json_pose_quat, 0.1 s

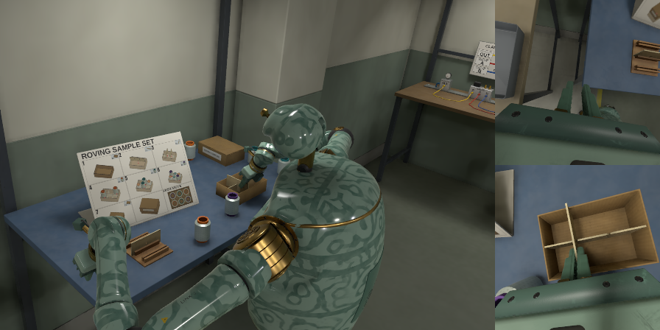R 455 -522 62, 47 -11 -87, -24 -97 0, 2. L 490 298 168, 47 -17 -87, -34 -94 0, 18. Base. Camera -183 949 937, 35 -83 -44, -90 -43 9
{"right": {"position": [0.455, -0.522, 0.062], "rotation": [0.029, 0.960, -0.117, 0.251], "gripper": 0.002}, "left": {"position": [0.490, 0.298, 0.168], "rotation": [0.045, 0.952, -0.168, 0.252], "gripper": 0.018}, "base": [0.000, 0.000, 0.000]}

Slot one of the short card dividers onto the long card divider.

{"right": {"position": [0.454, -0.524, 0.053], "rotation": [0.027, 0.959, -0.118, 0.257], "gripper": 0.000}}
